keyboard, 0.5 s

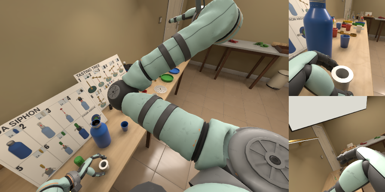R 134 48 493, -58 23 78, 76 -20 62, 81, tips 13 -10 103, 18 89 104, 3 90 105. L -173 602 172, 73 67 14, 19 0 -98, 51, tips 13 -8 104, 18 -71 105, 4 -71 105. Base. Head -32 39. Camera 644, 2 66 75, 100 -3 0

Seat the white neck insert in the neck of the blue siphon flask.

L> d2 w3 x17 thumb 0 -2 0 index 0 4 0 middle 0 3 0
